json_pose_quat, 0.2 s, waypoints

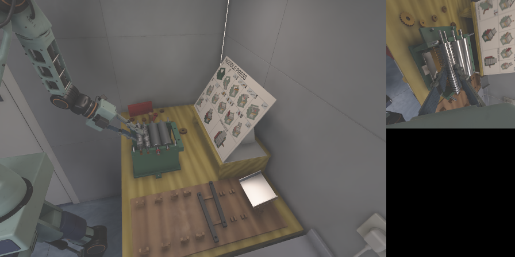R 377 268 156, 71 0 -70, 70 -1 71, 24. Base. Camera 406 -412 700, 24 75 -62, 96 -27 4
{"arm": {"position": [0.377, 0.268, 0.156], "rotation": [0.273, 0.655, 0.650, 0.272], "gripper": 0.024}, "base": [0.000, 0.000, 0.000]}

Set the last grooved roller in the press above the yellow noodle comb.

{"arm": {"position": [0.377, 0.268, 0.154], "gripper": 0.012}}
